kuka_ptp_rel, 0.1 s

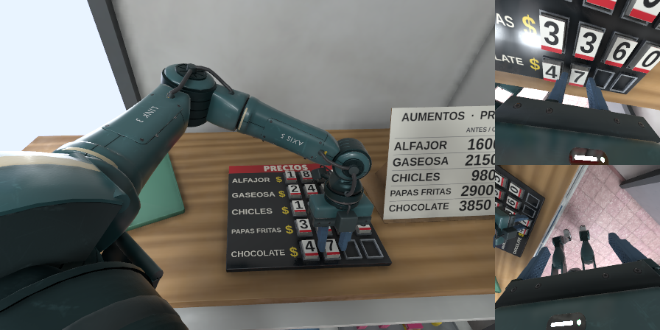R joints 112 38 -91 110 -69 96 -108, 396 -129 273, 0 0 -100, 0 -100 0, 110. L joints 90 32 -108 96 -81 68 103, 434 99 41, -14 -15 -98, 68 -74 2, 36. Torso joints 422. Base. Head 40 40. Camera 94 55 509, 59 49 -64, 64 -77 0

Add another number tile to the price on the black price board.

L: PTP_REL {A1 0.74, A2 0.41, A3 0.43, A4 0.59, A5 0.52, A6 0.75, A7 0.15}
